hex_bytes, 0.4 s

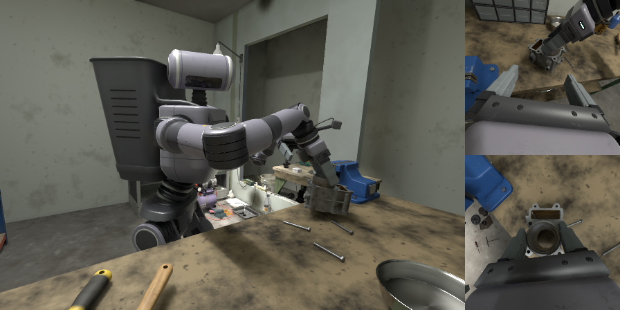R 291 172 673, 53 85 3, 5 0 -100, 65. L 260 137 832, 26 47 -84, -96 0 -30, 94. Camera 297, 1 17 99, 100 -3 0

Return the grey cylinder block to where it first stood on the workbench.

5A6B8864C6C17ED9F76AD80080080080080080000B
